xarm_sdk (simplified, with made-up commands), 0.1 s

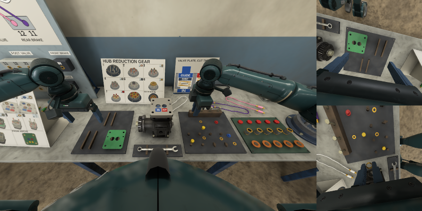R 437 -175 945, 0 1 -100, -100 -1 0, 17. L 371 296 974, 0 0 -100, 0 100 0, 110. Base. Head 0 46. Camera 110 0 1324, 70 0 -72, 0 -100 0
right.set_servo_cartesian([437.4, -174.7, 945.1, 179.9, 0.3, -89.5])
right.set_gripper_position(130)
left.set_servo_cartesian([371.1, 296.2, 974.0, 179.8, 0.1, 179.9])
left.set_gripper_position(849)
base.move(0.0, 0.0, 0.0)
head.move(-0.1, 45.8)

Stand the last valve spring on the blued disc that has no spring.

right.set_servo_cartesian([438.4, -150.7, 993.1, 179.7, 0.3, -89.5])
right.set_gripper_position(107)
left.set_servo_cartesian([371.0, 295.9, 974.1, 179.8, 0.1, 179.9])
base.move(-0.1, 0.0, 0.0)
head.move(-0.2, 45.7)
